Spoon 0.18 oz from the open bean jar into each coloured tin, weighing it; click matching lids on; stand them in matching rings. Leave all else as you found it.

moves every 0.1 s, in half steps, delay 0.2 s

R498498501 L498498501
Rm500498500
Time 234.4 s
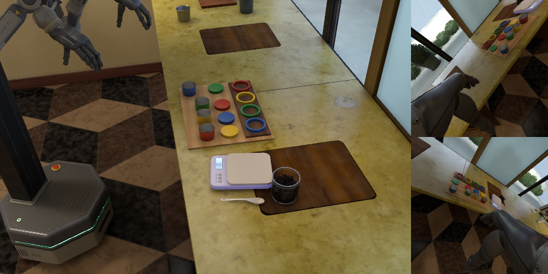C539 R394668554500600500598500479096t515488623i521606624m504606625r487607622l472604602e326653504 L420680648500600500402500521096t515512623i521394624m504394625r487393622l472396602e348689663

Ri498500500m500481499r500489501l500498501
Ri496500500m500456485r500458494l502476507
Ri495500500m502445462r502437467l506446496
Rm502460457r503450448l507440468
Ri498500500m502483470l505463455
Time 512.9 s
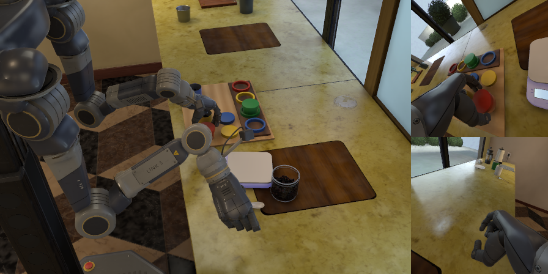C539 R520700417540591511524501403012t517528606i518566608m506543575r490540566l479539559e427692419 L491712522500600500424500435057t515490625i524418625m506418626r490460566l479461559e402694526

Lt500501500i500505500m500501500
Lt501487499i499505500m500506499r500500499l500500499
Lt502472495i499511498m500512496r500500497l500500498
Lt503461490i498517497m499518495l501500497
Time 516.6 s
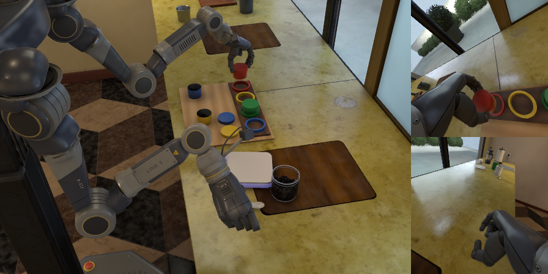C539 R520700417540591511524501403012t517528606i518566608m506543575r490540566l479539559e427693419 L522698591500600500416500445050t515487624i524422625m507421625r490457556l478459551e438679543

L499498498
hold
hold
L498510497
L500524496
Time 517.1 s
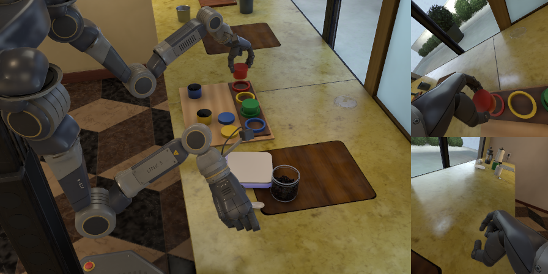C539 R520700417540591511524501403012t517528606i518566608m506543575r490540566l479539559e427692419 L522698591500600500416500445050t515487624i524422625m507421625r490457556l478459551e438679543

L500538496502500499500
L499544498t502478497
L497542499
L497532499
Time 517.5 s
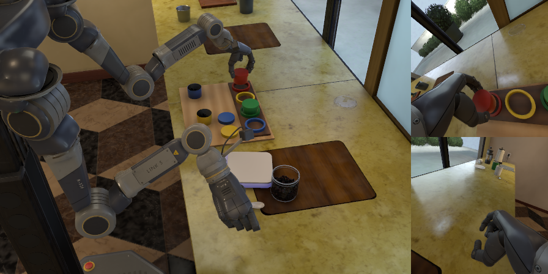C539 R520700417540591511524501403012t517528606i518566608m506543575r490540566l479539559e427693419 L523706590500600501416501445051t515487624i524422625m507421625r490457556l478459551e436681542

L497522499
L496514498
L496506498
hold
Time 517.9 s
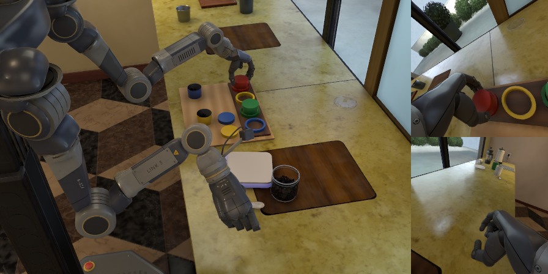C539 R520700417540591511524501403012t517528606i518566608m506543575r490540566l479539559e427692419 L523711590501600501416501445050t515487624i524423625m507422625r490457556l478459551e434682541

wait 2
Lt501489499i500505500m500506499
Lt500499500i500500501m500501500
Lt500501500i500499500m500499500
Lt500503500i500498500m500497500
Lt500504500i500497499m500496500
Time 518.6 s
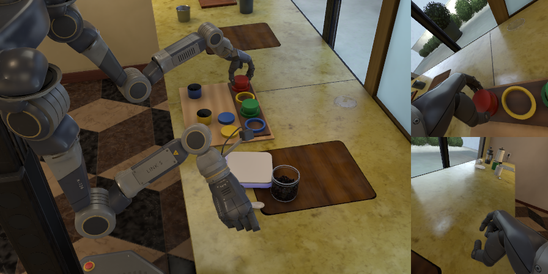C539 R520700417540591511524501403012t517528606i518566608m506543575r490540566l479539559e427692419 L523711590501600501416501445053t515489624i524421626m507421625r490457556l478459551e434682541

L497500499t500507500i500492500m500492500r500501502l500501501
Lt500507500i500490500m500492500r500503503l500502505
Lt500504500i500493500r500502506
Lr500501504
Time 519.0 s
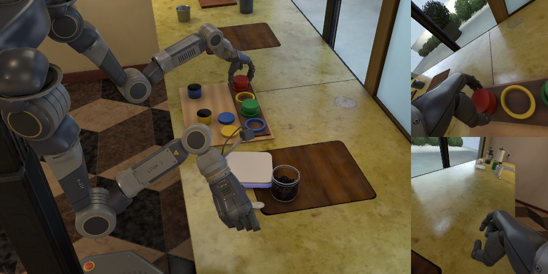C539 R520700417540591511524501403012t517528606i518566608m506543575r490540566l479539559e427693419 L523712590500600501416501445068t515495624i524413625m507412625r490459558l478460552e434683541

Ll501500502
Lr500500502l501500502
L499494498r500500502
L498484497r500500502l500500502
